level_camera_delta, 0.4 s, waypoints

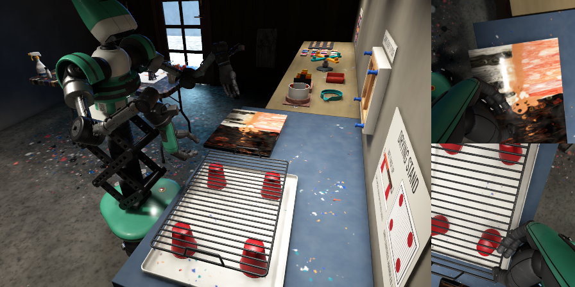R -94 479 768, 68 53 50, -25 81 -52, 22, tips 15 29 124, 21 65 125, 4 65 125, -12 66 121, -28 68 109. L 74 481 1259, 23 54 -81, -13 -81 -57, 22, tips 15 -28 125, 21 -66 125, 4 -65 125, -13 -66 121, -27 -68 109. Base. Camera 1480, -3 52 85, 100 5 0

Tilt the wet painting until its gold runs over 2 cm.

R500501499500500500501t500500500i501500500m500500500r500500500l500501500 L500500499500500500501t500500500i500500500m500500500r500500500l500500500 B465570499
